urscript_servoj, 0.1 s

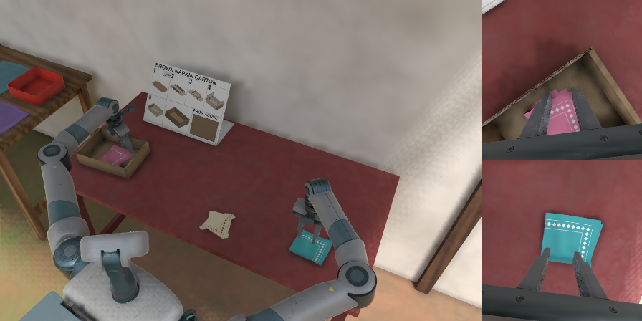R joints 102 39 -98 89 -80 90 -136, 665 -247 881, -1 0 -100, 10 -100 0, 45. L joints 98 63 -100 55 99 -81 -22, 668 672 835, 16 -5 -99, -25 -97 1, 39. Torso joints 547. Base. Camera -229 -520 2158, 60 38 -70, 56 -83 2
servoj([1.7837, 0.6743, -1.7097, 1.5476, -1.4043, 1.5726, -2.3767]) # right
rq_move(165) # right
servoj([1.7110, 1.0953, -1.7433, 0.9651, 1.7215, -1.4147, -0.3896]) # left
rq_move(178) # left
set_torso([0.547])
set_base([0.000, 0.000, 0.0000])

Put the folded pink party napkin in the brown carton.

servoj([1.7041, 1.0924, -1.7404, 0.9624, 1.7256, -1.3946, -0.4079]) # left
rq_move(184) # left
set_base([0.000, 0.000, -0.0002])
